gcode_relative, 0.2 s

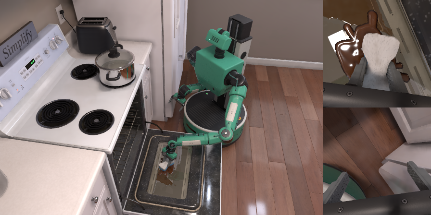R 323 -191 342, 30 -26 -92, 33 -87 35, 110. L 722 238 288, 34 6 -94, 18 -98 0, 37. Camera 1341 1152 1898, -40 -61 -68, -82 56 -3

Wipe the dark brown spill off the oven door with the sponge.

T2 G91 G1 X10.0 Y-8.4 Z0.7 A0.0 B0.0 C0.0 S34.9
